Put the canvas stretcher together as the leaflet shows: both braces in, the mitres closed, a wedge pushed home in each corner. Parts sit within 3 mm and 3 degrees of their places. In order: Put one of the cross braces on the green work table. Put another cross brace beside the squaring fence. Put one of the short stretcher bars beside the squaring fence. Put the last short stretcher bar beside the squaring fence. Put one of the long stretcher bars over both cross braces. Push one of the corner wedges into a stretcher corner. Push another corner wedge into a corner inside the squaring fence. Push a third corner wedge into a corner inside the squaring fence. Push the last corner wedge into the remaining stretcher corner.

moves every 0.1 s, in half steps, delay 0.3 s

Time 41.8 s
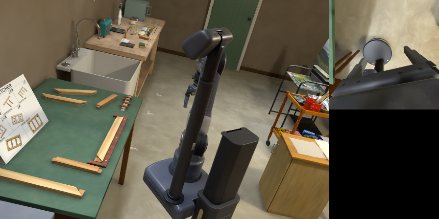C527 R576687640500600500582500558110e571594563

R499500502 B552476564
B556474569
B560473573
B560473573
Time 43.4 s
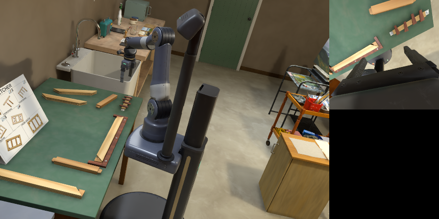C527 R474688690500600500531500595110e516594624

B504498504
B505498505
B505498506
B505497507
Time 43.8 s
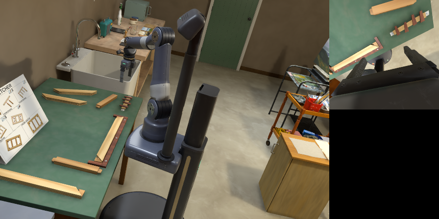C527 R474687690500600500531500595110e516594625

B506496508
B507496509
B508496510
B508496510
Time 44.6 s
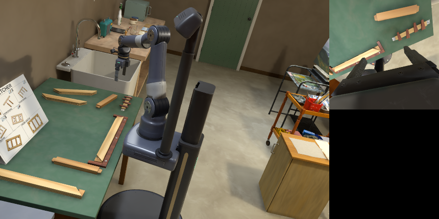C527 R465687691500600500526500597110e511594628

B510495512
B510495512
B510495512
B509495512
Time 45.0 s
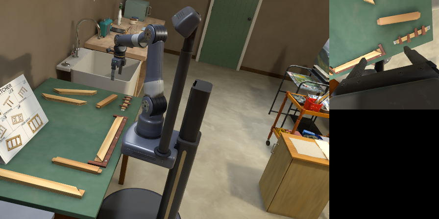C527 R458687691500600500523500597110e507594630

B508496511
B508496511
B508496510
B508496510
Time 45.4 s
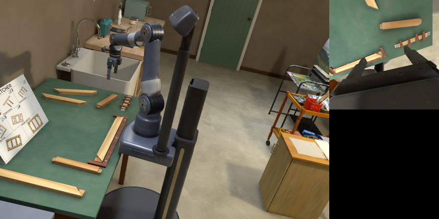C527 R452688692500600500519500598110e502594632

B507496508
B506496508
B506497507
B505498506
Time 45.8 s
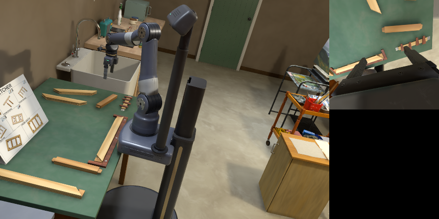C527 R446688691500600500516500599110e498594634

B504498505
B503498504
hold
B501499501
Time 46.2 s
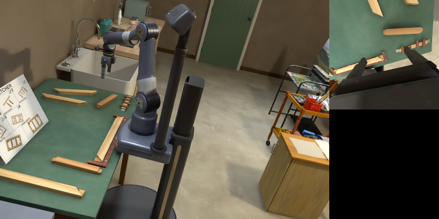C527 R442688691500600500514500599110e496594634

hold
B501500501
B502500502
B502499503
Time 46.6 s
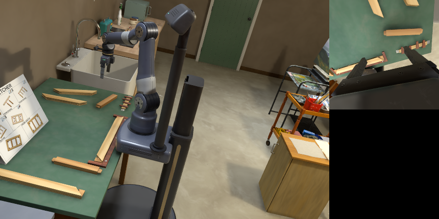C527 R441687692500600500513500599110e495594635

B503498504
B503498504
B504498505
B504498506
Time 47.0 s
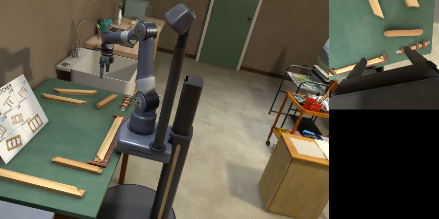C527 R440688691500600500513500599110e494594635

B505498506
B505497505
B504497505
B503498505
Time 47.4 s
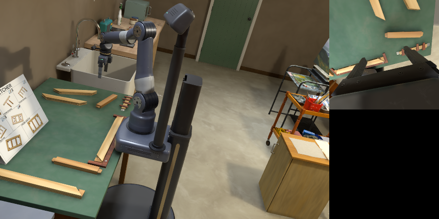C527 R437687691500600500511500599110e492594636

B503499504
B503499503
hold
B501499501
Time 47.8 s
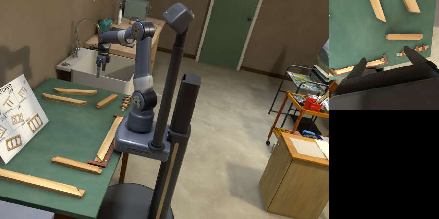C527 R435687691500600500510500600110e490594636

hold
hold
hold
B499500500
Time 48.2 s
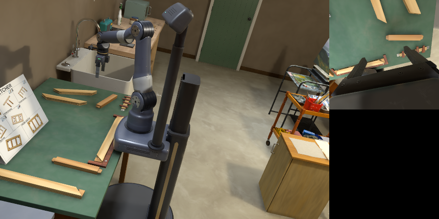C527 R434687691500600500509500600110e489594637

B492497501
B481492503
B475489504
B479491503
hold
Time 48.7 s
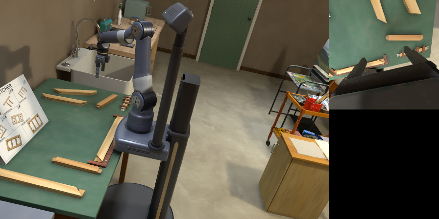C527 R435688691501600500509500600110e493594638

hold
hold
hold
hold
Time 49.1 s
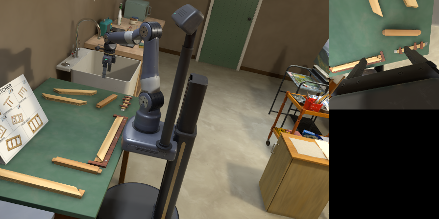C527 R443687693500600500508500600110e499594639

hold
hold
R503516511500490500460
R505536524500476500460
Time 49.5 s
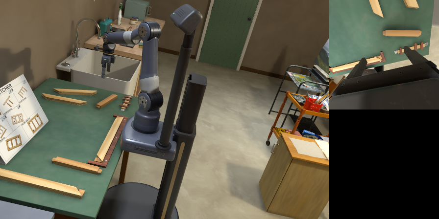C527 R442687693500600500508500600110e498594639

R509564545500456500460
R513588561500440500461
R514604571500430500500
R514608575502426501500
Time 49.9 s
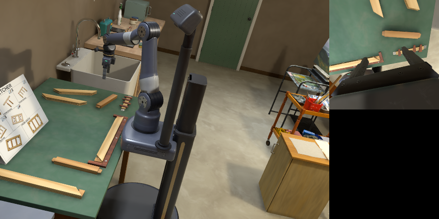C527 R443691695500600500500500600095e497595642

R514608575502426501500
R515606574502426501500
R514606571502428501500
R513598568502432501500
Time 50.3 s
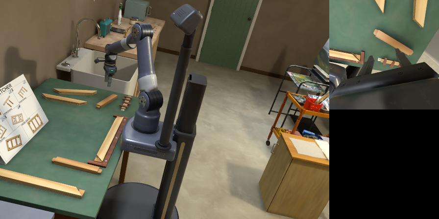C527 R446716712500600500446501584056e486606662

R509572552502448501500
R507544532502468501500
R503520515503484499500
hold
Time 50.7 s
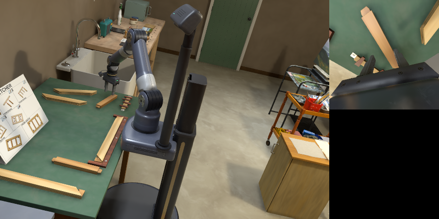C527 R449736725500600499414500551056e482616675

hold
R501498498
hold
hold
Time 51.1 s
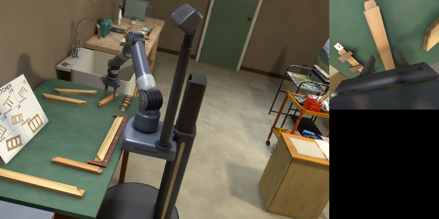C527 R449742730500600500407500537056e480621680

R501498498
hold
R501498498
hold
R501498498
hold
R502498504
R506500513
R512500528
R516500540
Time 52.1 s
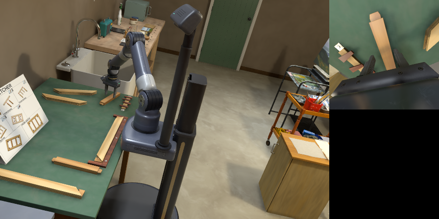C527 R449742730500600500407500538056e481621680

R515498541
R513498533
R508500518
R503500506
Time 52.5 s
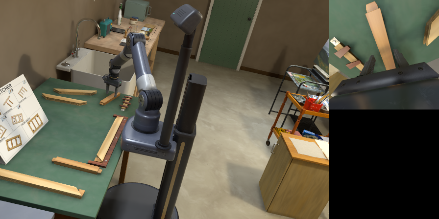C527 R451742735500600500407500538056e482623683

hold
hold
R502504501
R500514504
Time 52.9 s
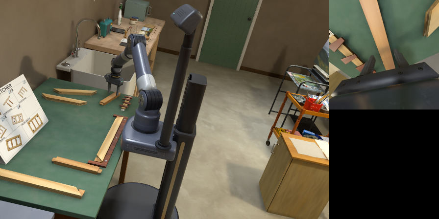C527 R453742740500600500407500538056e483625685

R500526504
R498532503
R499526502
R501518498499500502460
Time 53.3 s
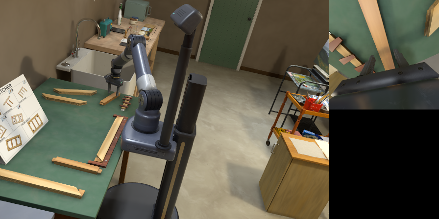C527 R453744741500600500407500538056e482626686

R501508498499500502460
R501502498500500500460
R501498498500500500460
R501498498500500500462
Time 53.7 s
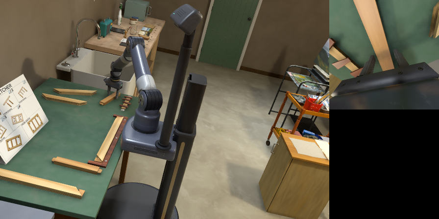C527 R453750741500600500407500538047e481630689

hold
R501496498
R501486498
R501472498
R499456490500504500500
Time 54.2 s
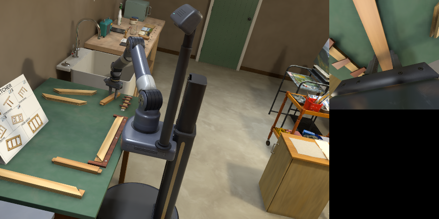C527 R453750741500600500407500538035e481630689

R498448476500508500500
R496460447500518500500
R493482417500528500500
R488496393500536500500
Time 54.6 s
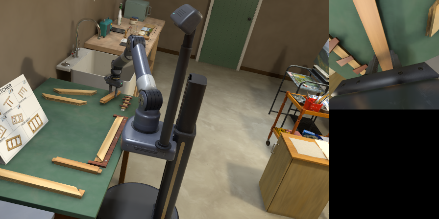C527 R453744741500600500408500539035e482627686

R487500384500540500500
R488502382498540499500
R489502380497540501500
R487502379499542502500
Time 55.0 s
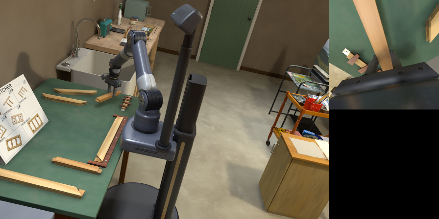C527 R451739725500600500417500556035e482617676

R487502379500542500500
R489502380498542499500
R489502380497542501500
R488502382499540502500
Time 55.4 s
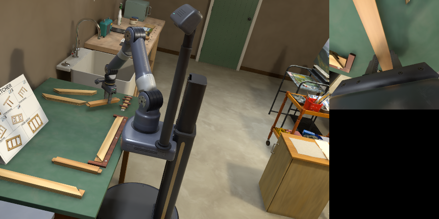C527 R448740696500600501441499580035e479608661

R488502382499540502500
R486502381497542501500
R487504384497542501500
R489502389498540499500
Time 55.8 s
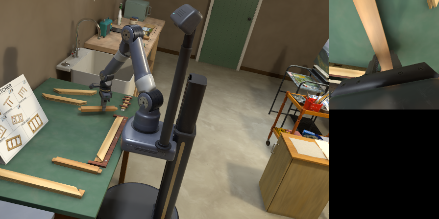C527 R446741673500600501464499593035e476605651

R489502396498536499500
R490502422499528502500
R494500448499518502500
R495500476497508501500
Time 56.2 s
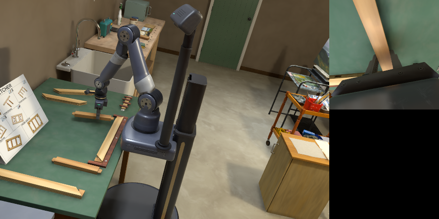C527 R443741645500600501498499600035e472603634

R499500495
hold
hold
hold
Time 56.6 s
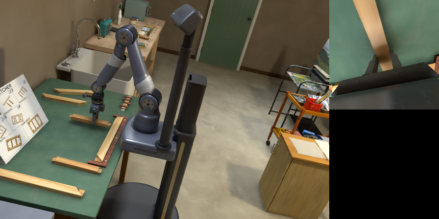C527 R442742635500600500509500600035e471603631

hold
hold
R499500502
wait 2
R502498501
hold
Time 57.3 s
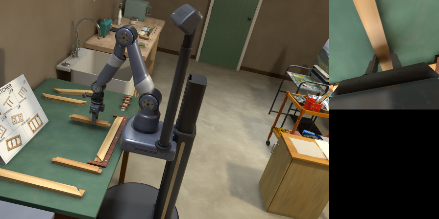C527 R442742636500600500509500600035e471603631

R502506501
R501518503
R501530503
R501538503
R506532501
R514516499
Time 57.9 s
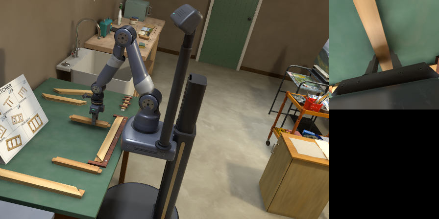C527 R442744636500600500509500600035e467606632

R522504499
R524504498500500500500
R524504498
R522504499
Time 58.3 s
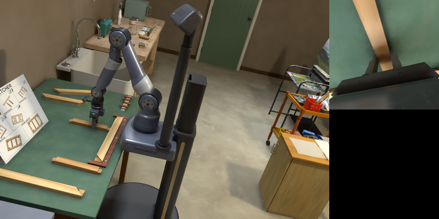C527 R443749636500600500509500600035e464608633

R514504499
hold
R507504500
hold
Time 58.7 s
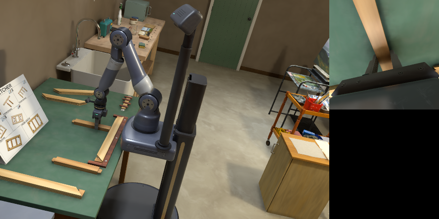C527 R447749636499600500509500600035e465607633

hold
R507506500501500498517
hold
R502502501500500500500
hold
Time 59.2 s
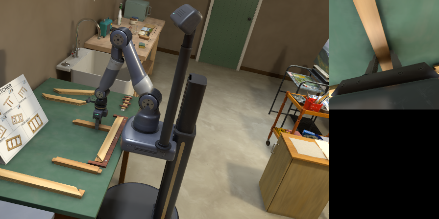C527 R447749636499600500509500600036e465607633

R500492500
R501480498
R503462499
R501442498
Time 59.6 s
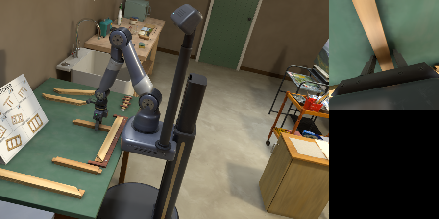C527 R448750636500600500509500600052e464608633

R501440482
R502456457
R503478428500502500504
R502496397
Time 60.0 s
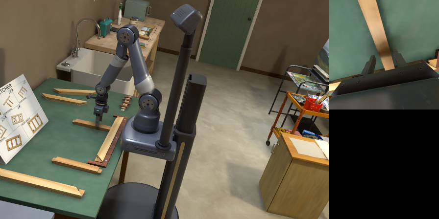C527 R448740635500600500509500600052e473602631

R501506380498502499500
R500508373
R503508372
R505508373497502501500
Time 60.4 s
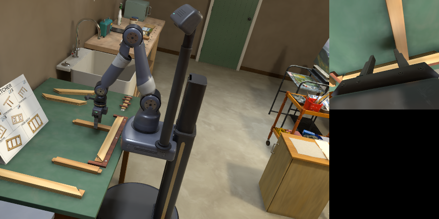C527 R448737617500600501510499599056e479599621

R503508372
R501508371498502499500
R501506371498502499500
R502508369
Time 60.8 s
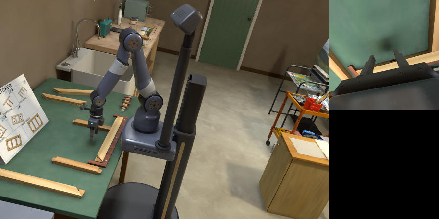C527 R449738589500600501512499599056e478601606

R501508375497502501500
R501508380
R501506399498502499500
R501504431
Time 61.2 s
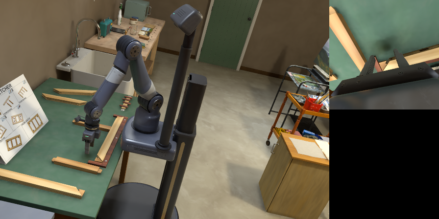C527 R449740558500600501513499599056e479607587

R500502461
hold
hold
hold
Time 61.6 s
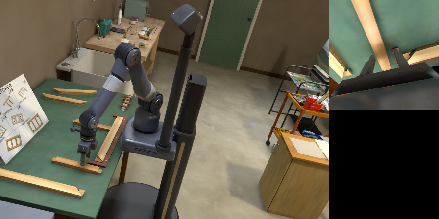C527 R450741542500600501514499599056e479611579

hold
R496506500
R492516498
R490528497500498500500
R492534498
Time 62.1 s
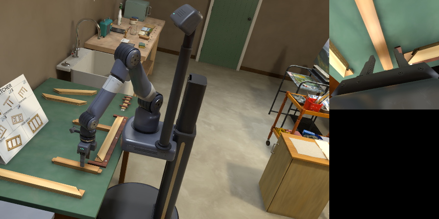C527 R449741541500600500514500599056e479612578

R496530500
R500522500
hold
R501502503
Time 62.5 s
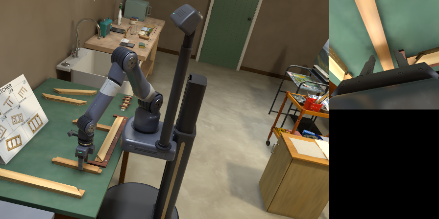C527 R448748540500600500513500599056e475616574

R501500503499500502460
R501500503499500502460
R502498501500500500460
R502498501500500500460
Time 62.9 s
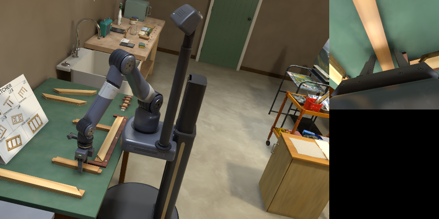C527 R448750540500600500513500599056e475617573

R500498500500500500490
R501498503500500500490
R501496503500500500490
R502488501
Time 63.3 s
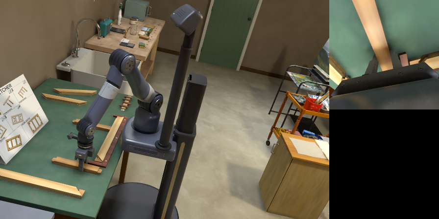C527 R448750540500600500513500599035e475617573

R500474500
R500456504
R499446513
R496458535
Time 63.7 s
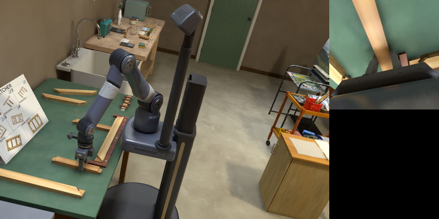C527 R448748540500600500513500599035e476616574

R492474560500498500500
R489492586
R485502600
R485504609500498500500
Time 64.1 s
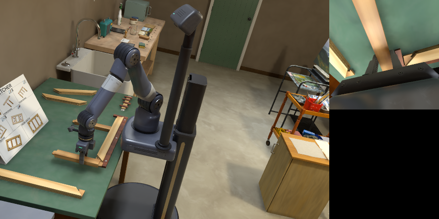C527 R447739545500600500513500599035e479609582

R484504611
R484504611502498501500
R483504608
R485504605502498501500
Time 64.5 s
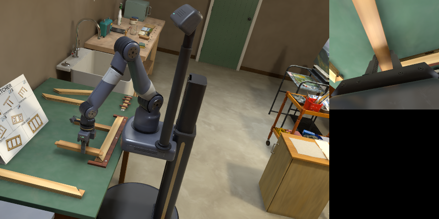C527 R443739567500600499511501599035e475606594

R487504597
R490502573
R494502545
R497500521
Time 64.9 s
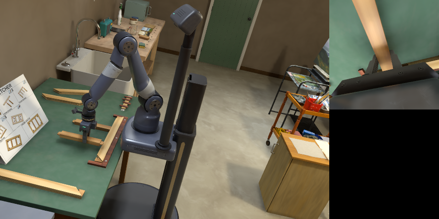C527 R440741590500600499510501599035e472604605

hold
hold
hold
R501512503
